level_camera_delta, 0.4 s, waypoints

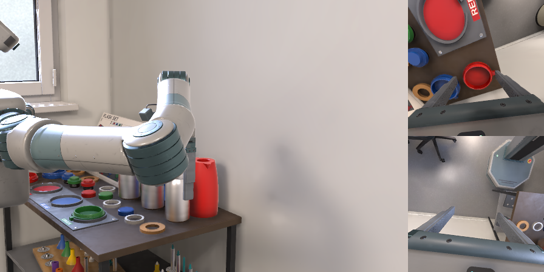R -71 366 1213, 0 100 0, -58 0 82, 128. L -770 561 2119, -6 99 14, -90 0 -43, 115. Base. Camera 626, 0 19 98, 100 -2 0

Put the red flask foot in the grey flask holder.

R500500499501500500500 L486505519501492502500 B500500500
